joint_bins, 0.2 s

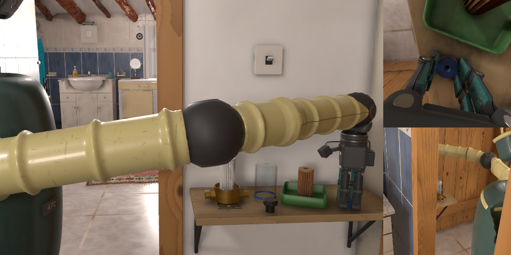R joints 100 -10 80 45 105 89 -121, 874 277 840, -1 0 -100, 8 100 0, 37. Torso joints 442. Camera 665 -703 1194, -20 96 -18, 98 20 0

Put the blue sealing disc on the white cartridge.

130 128 129 127 129 130 128 62 128
